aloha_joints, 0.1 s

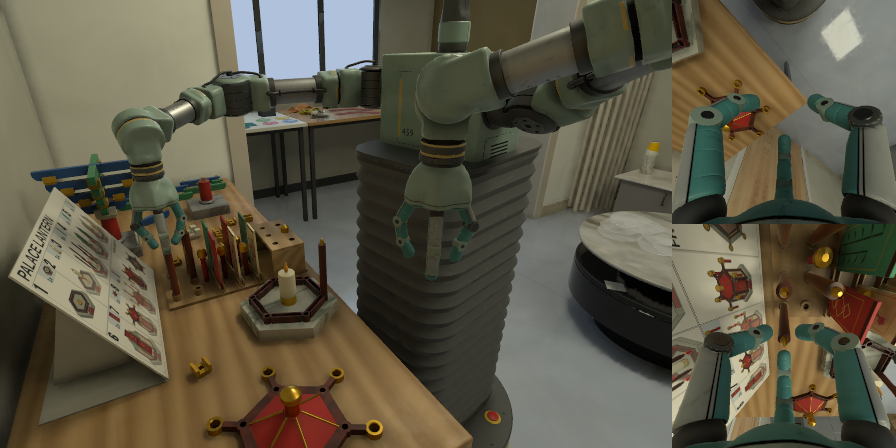R joints 90 31 -101 61 -114 97 42, 625 -264 155, -1 0 -100, -76 65 0, 31, tips 0 -23 146, 20 12 147, -20 12 147. L joints 126 50 -129 132 -102 81 -154, 367 243 240, 0 0 -100, -92 39 0, 62, tips 0 39 147, 33 -20 147, -34 -19 147. Torso joints 375. Base. Camera 799 552 532, -57 -71 -41, -78 63 -2
[2.208, 0.877, -2.245, 2.307, -1.780, 1.416, -2.687, 0.43, 0.000, 0.039, 0.147, 0.033, -0.020, 0.147, -0.034, -0.019, 0.147, 1.579, 0.532, -1.764, 1.070, -1.990, 1.696, 0.727, 0.22, 0.000, -0.023, 0.146, 0.020, 0.012, 0.147, -0.020, 0.012, 0.147, 0.375, 0.000, 0.000, 0.000]

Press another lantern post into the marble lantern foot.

[2.208, 0.878, -2.245, 2.308, -1.780, 1.416, -2.687, 0.44, 0.000, 0.039, 0.147, 0.033, -0.020, 0.147, -0.035, -0.019, 0.147, 1.552, 0.534, -1.758, 1.072, -1.997, 1.663, 0.745, 0.16, 0.000, -0.019, 0.146, 0.016, 0.009, 0.147, -0.016, 0.009, 0.147, 0.375, 0.000, 0.000, 0.000]
